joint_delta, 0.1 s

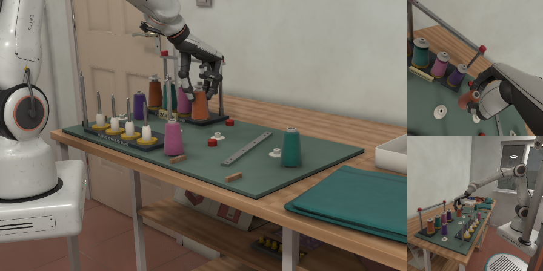R joints -43 11 108 -26 30 20, 522 412 129, 0 0 -100, 87 49 0, 32, tips 22 39 176, 33 93 178, 9 91 178, -14 58 83, -30 57 75. Torso joints 424. Base. Camera 281 -1173 466, 15 95 -28, 99 -17 -3

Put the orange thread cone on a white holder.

R452454528456537552485t500513497i499494499m500494498r500501498l500501498 B500500500
